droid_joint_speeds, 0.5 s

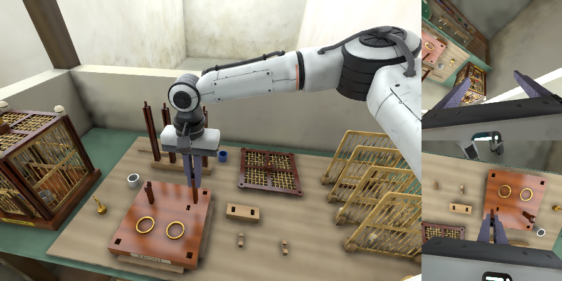R joints 107 29 -114 90 105 -76 91, 498 -149 171, -1 -1 -100, 57 82 -1, 9. L joints 143 82 -90 129 101 -114 65, 340 384 429, 47 18 -87, -35 94 0, 128. Torso joints 405. Base. Head -25 37. Camera 149 -36 588, 72 -34 -60, -42 -91 0

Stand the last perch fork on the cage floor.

[-0.07, -0.15, 0.03, -0.16, 0.00, 0.01, 0.00, 1.00, 0.00, 0.00, 0.00, 0.00, 0.00, 0.00, 0.00, 0.00, 0.000, 0.000, 0.000, 0.000, 0.00, 0.00]
